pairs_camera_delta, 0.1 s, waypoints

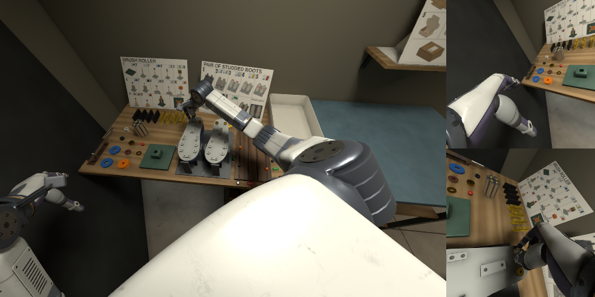R -167 -155 777, 1 59 81, -72 -55 41, 3, tips 14 34 124, 16 59 125, 7 44 69, -10 40 61, -21 40 55. L -437 125 425, -4 41 91, 69 67 -27, 96, tips 15 12 123, 21 -106 124, 4 -106 125, -13 -107 122, -28 -104 102. Base. Head -40 54. Camera 671, 0 -58 -81

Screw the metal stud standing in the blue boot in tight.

R: position x=-1 y=+0 z=+0 rotation rx=+0.5 ry=+18.2 rz=+25.2 grip=-3 thumb thumb_x=+3 thumb_y=+14 thumb_z=-4 index index_x=+2 index_y=-14 index_z=-5 middle middle_x=+0 middle_y=+0 middle_z=-3 ring ring_x=+0 ring_y=+0 ring_z=-3 little little_x=+0 little_y=+0 little_z=-2 | L: position x=+0 y=+0 z=+0 rotation rx=-0.5 ry=+0.3 rz=-0.1 | base forward=+0 left=+0 turn_left=+0.0 | head pan=+0.7 tilt=+0.0
